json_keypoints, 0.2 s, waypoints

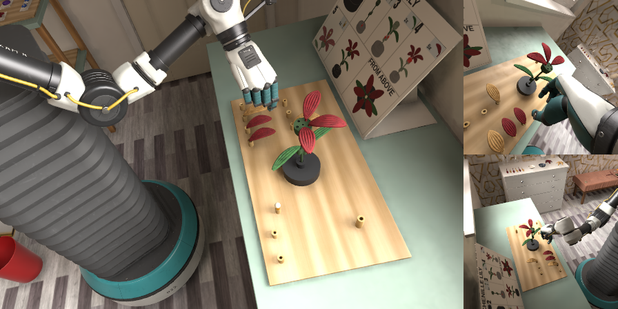R 493 -404 176, 2 1 -100, -9 -100 -2, 17, tips 15 24 125, 15 69 125, 7 43 74, -10 40 66, -21 39 59. Base. Camera 201 -842 712, 23 55 -80, 81 -57 -16
{"arm": {"points": [490.5, -405.7, 295.5, 494.7, -385.5, 175.8, 491.3, -422.4, 175.2], "thumb": [15.0, 24.2, 124.7], "index": [15.2, 69.3, 125.2], "middle": [6.7, 43.3, 73.5], "ring": [-9.7, 39.9, 66.0], "little": [-20.9, 39.2, 59.2]}, "base": [0.0, 0.0, 0.000]}

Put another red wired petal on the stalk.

{"arm": {"points": [491.4, -374.5, 247.5, 496.1, -355.3, 127.7, 484.6, -390.8, 127.3], "thumb": [15.2, 24.0, 124.7], "index": [14.9, 69.4, 125.2], "middle": [6.6, 43.4, 73.7], "ring": [-9.8, 39.8, 66.0], "little": [-20.7, 39.2, 59.2]}}
